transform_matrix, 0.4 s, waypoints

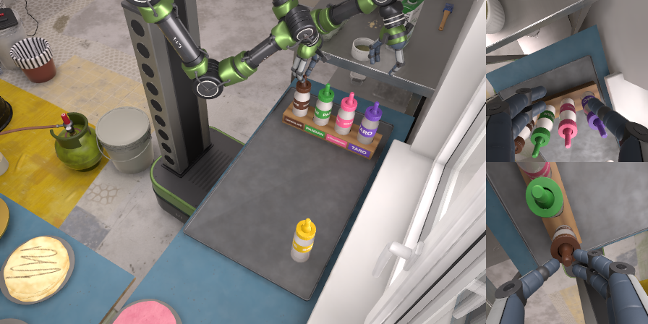R 427 93 220, -3 -4 -100, -18 -98 5, 17, tips 0 -19 145, 12 17 147, -12 14 146. L 638 237 264, 0 0 -100, 93 -37 0, 57, tips 0 38 145, 12 -37 146, -12 -36 147. Base. Camera 892 -894 1137, -36 49 -79, 81 59 -1
right matrix: 0.982 -0.184 -0.030 0.427 -0.186 -0.982 -0.044 0.093 -0.022 0.049 -0.999 0.220; gripper: 0.017; thumb: 0.000 -0.019 0.145; index: 0.012 0.017 0.147; middle: -0.012 0.014 0.146
left matrix: 0.374 0.927 -0.003 0.638 0.927 -0.374 -0.003 0.237 -0.004 -0.002 -1.000 0.264; gripper: 0.057; thumb: 0.000 0.038 0.145; index: 0.012 -0.037 0.146; middle: -0.012 -0.036 0.147
base: 0.000 0.000 0.000

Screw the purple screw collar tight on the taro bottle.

right matrix: 0.983 -0.184 -0.007 0.427 -0.184 -0.983 -0.002 0.093 -0.006 0.004 -1.000 0.261; gripper: 0.024; thumb: 0.000 -0.021 0.145; index: 0.012 0.020 0.147; middle: -0.012 0.020 0.146
left gripper: 0.058; thumb: 0.000 0.037 0.145; middle: -0.012 -0.037 0.147
